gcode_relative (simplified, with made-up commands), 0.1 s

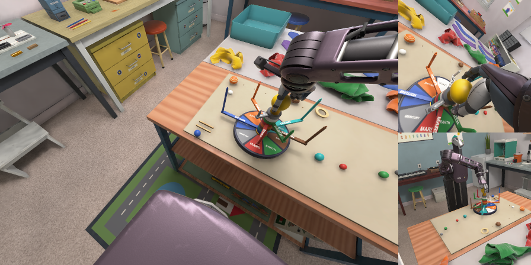R 500 31 191, 0 0 -100, 98 -21 0, 62, tips 9 2 104, 22 76 106, 5 77 106, -8 35 48, -18 35 43. Base. Camera 107 40 515, 43 32 -85, 59 -80 0

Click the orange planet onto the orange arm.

G91 G1 X0.0 Y0.0 Z0.0 A0.0 B0.0 C0.0 S61.2
M100 (ring) 0.0 -0.3 3.1
M100 (little) -0.1 0.7 -1.2
